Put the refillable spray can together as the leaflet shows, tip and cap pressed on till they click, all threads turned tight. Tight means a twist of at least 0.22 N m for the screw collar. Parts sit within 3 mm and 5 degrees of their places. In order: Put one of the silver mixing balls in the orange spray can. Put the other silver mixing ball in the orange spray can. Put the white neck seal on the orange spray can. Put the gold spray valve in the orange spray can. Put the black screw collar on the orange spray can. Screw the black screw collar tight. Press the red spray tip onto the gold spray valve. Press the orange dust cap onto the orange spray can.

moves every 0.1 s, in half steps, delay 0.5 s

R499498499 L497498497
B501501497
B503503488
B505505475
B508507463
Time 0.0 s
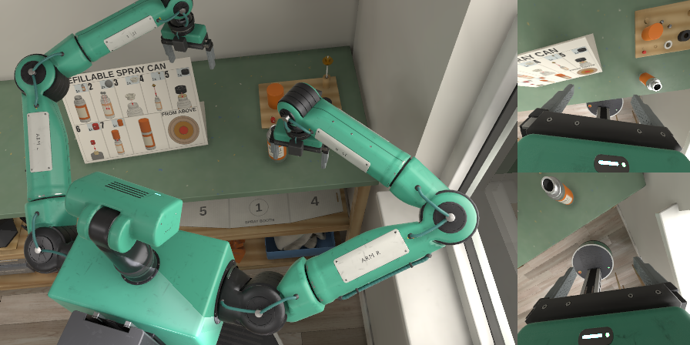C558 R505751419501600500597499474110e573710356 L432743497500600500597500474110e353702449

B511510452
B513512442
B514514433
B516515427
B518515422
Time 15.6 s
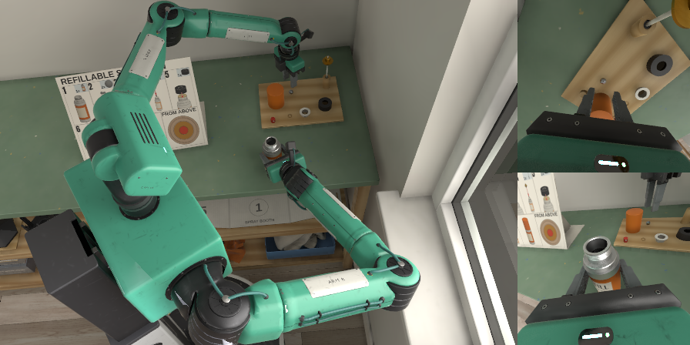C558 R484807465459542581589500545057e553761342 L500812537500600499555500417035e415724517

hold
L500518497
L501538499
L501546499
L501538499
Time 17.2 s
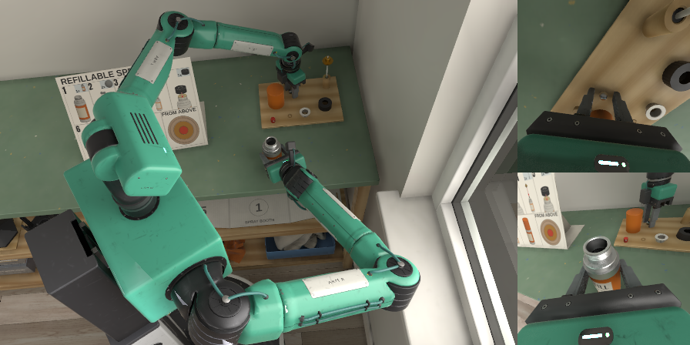C558 R484807465459542581589500545057e553761342 L501826537500600500555500417034e419732515

L497416486e489460506
L492400472e477452505
L486400446e472450505
L481420421
L477442402
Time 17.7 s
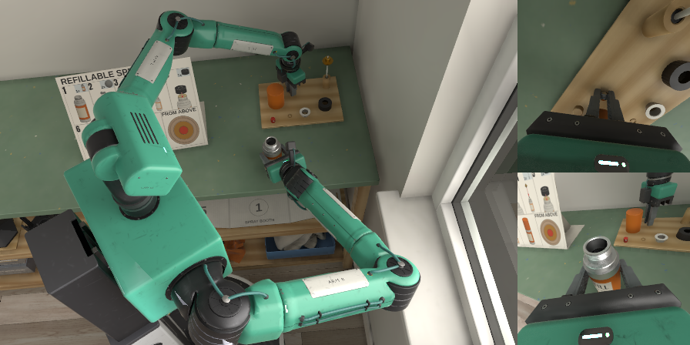C558 R484807465459542581589500545057e553760342 L501825537500600500555500417014e418730516

L474460391
L473470387
L473472387
L471472385
L473470384e506478497
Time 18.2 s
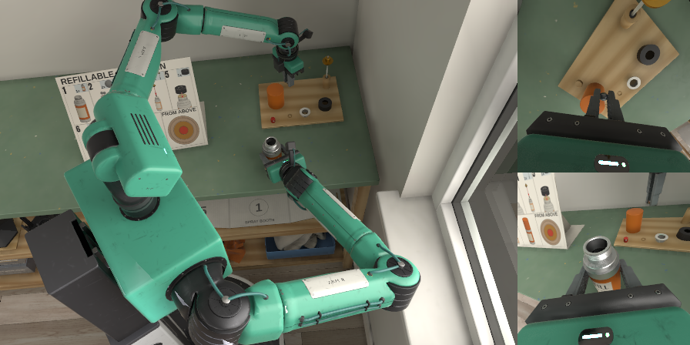C558 R484807465459542581589500545057e553761342 L499802527500600500555500417014e410718517

L473470384
L474470385
L474472385
L474472391
L478478409
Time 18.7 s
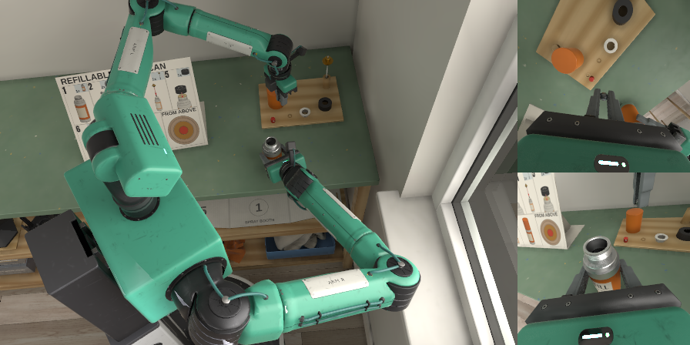C558 R484807465459542581589500545057e553761342 L493793499500600501555500417014e404714517

L484484435e528486492
L493490465
L497496486
hold
hold
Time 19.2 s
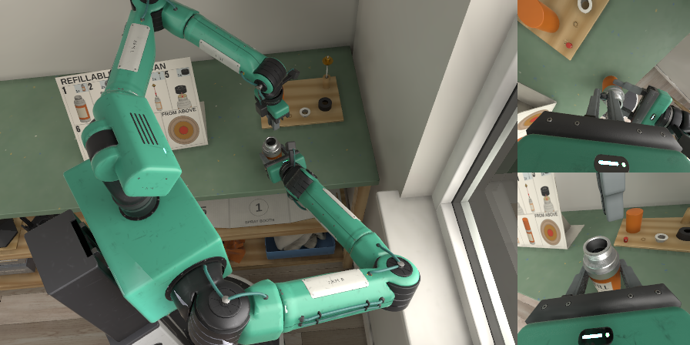C558 R484807465459542581589500545057e553760342 L487786470500600501555501417014e409708516

L499512499
L500524497
L500530497
L500526497499500499518
L497518497
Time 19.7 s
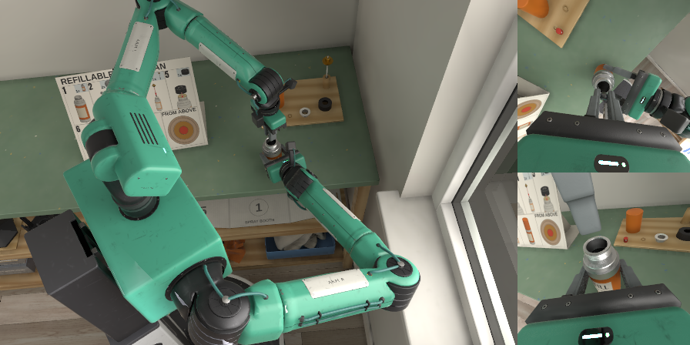C558 R484807465459542581589500545057e553760342 L485784462500600500555500417014e412706515

hold
hold
L500494497
L503478503
L508464511500500500522
